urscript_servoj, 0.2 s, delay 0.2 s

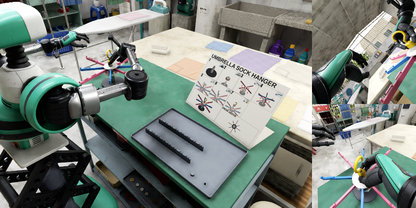R joints 91 20 -83 76 103 -42 31, 559 138 1004, -34 58 -74, 86 51 0, 20, tips 14 28 124, 24 63 126, 7 62 125, -10 40 59, -21 39 53. L joints 152 109 -146 120 154 -4 -94, 542 334 1073, 83 -18 -52, -42 41 -81, 18, tips 15 -30 125, 24 -63 125, 6 -63 125, -10 -40 66, -21 -39 60. Torso joints 236. Base. Camera -176 -811 1578, 61 50 -61, 63 -77 0
servoj([1.5891, 0.3416, -1.4464, 1.3224, 1.8000, -0.7394, 0.5376]) # right
rq_move(202) # right
set_thumb([0.014, 0.028, 0.124]) # right
set_index([0.024, 0.063, 0.126]) # right
set_middle([0.007, 0.062, 0.125]) # right
set_ring([-0.010, 0.040, 0.059]) # right
set_little([-0.021, 0.039, 0.053]) # right
servoj([2.6521, 1.9030, -2.5486, 2.0989, 2.6845, -0.0751, -1.6391]) # left
rq_move(207) # left
set_thumb([0.015, -0.030, 0.125]) # left
set_index([0.024, -0.063, 0.125]) # left
set_middle([0.006, -0.063, 0.125]) # left
set_ring([-0.010, -0.040, 0.066]) # left
set_little([-0.021, -0.039, 0.060]) # left
set_torso([0.236])
set_base([0.000, 0.000, 0.0000])

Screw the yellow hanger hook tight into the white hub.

servoj([1.7230, 0.4098, -1.6358, 1.5572, 1.3285, -0.6051, 1.3098]) # right
rq_move(241) # right
set_thumb([0.019, 0.056, 0.114]) # right
set_index([0.021, 0.047, 0.120]) # right
set_middle([0.006, 0.048, 0.119]) # right
set_ring([-0.009, 0.041, 0.057]) # right
set_little([-0.020, 0.040, 0.052]) # right
servoj([2.6548, 1.9018, -2.5521, 2.0973, 2.6849, -0.0746, -1.6393]) # left
rq_move(208) # left
set_little([-0.021, -0.039, 0.059]) # left
set_base([0.000, 0.000, 0.0001])
